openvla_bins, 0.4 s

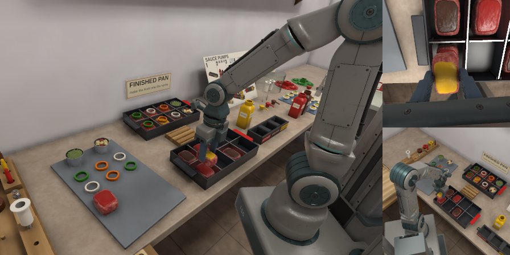R 54 88 762, -12 84 53, 67 -32 67, 43. Base. Camera 578, 12 -84 -53

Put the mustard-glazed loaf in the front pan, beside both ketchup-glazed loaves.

165 120 169 127 136 134 93 128 128 128
